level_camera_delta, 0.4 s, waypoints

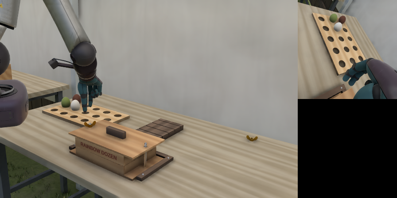R -216 361 1072, 0 100 0, -3 0 100, 46, tips 15 16 124, 24 77 126, 6 77 126, -10 40 66, -22 39 60. Base. Camera 515, 1 29 96, 100 -3 0

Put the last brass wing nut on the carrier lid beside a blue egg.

R499500500500500500501t500500500i500500500m500499500r500500499l500500499 B514477500
